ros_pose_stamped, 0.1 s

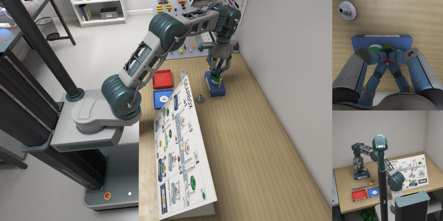R 658 217 953, 0 0 -100, 70 71 0, 11, tips 0 -15 158, 16 0 158, 0 15 157, -15 0 157. Base. Camera 372 -467 1553, 1 61 -80, 99 -9 -5
pose: {position: {x: 0.6579, y: 0.2168, z: 0.9531}, orientation: {x: -0.381, y: -0.925, z: 0.001, w: 0.000}}
gripper: {position: 0.0114}
thumb: {thumb_x: 0.0000, thumb_y: -0.0154, thumb_z: 0.1577}
index: {index_x: 0.0160, index_y: 0.0000, index_z: 0.1578}
middle: {middle_x: 0.0000, middle_y: 0.0151, middle_z: 0.1572}
ring: {ring_x: -0.0150, ring_y: 0.0000, ring_z: 0.1571}
base: {forward: 0.0000, left: 0.0000, turn_left: 0.000}

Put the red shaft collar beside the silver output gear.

pose: {position: {x: 0.6580, y: 0.2169, z: 0.9575}, orientation: {x: -0.381, y: -0.925, z: 0.001, w: 0.000}}
gripper: {position: 0.0000}
thumb: {thumb_x: 0.0000, thumb_y: -0.0113, thumb_z: 0.1565}
index: {index_x: 0.0093, index_y: 0.0000, index_z: 0.1548}
middle: {middle_x: 0.0000, middle_y: 0.0100, middle_z: 0.1547}
ring: {ring_x: -0.0103, ring_y: 0.0000, ring_z: 0.1548}
base: {forward: 0.0001, left: 0.0000, turn_left: 0.000}
